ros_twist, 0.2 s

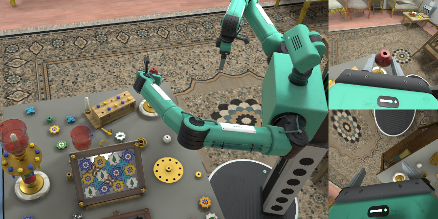R 355 -229 1127, 0 0 -100, 0 100 0, 110. L 669 -105 1075, -8 -86 -50, -100 9 0, 46. Base. Camera 503 1182 2298, 5 -66 -75, -99 -15 7

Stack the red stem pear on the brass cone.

right_twist: {linear: {x: 0.000, y: -0.002, z: 0.000}, angular: {x: 0.00, y: 0.00, z: 0.00}}
right_gripper: {position: 0.110}
left_twist: {linear: {x: -0.003, y: -0.044, z: -0.026}, angular: {x: 0.00, y: 0.00, z: 0.00}}
left_gripper: {position: 0.038}
cmd_vel: {linear: {x: 0.000, y: 0.000}, angular: {z: 0.00}}
